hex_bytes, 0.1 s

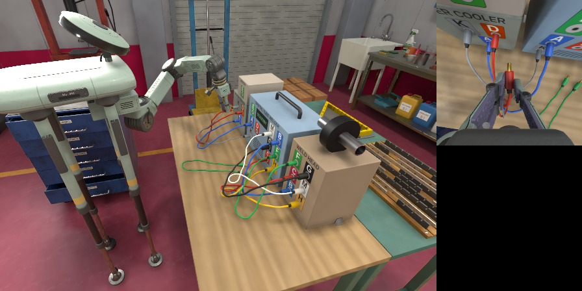R 45 531 1105, 23 97 11, 40 1 -92, 17. Base. Camera 1549, 0 57 82, 100 0 0

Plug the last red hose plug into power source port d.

80790881B7EF7F4847FFF800800800
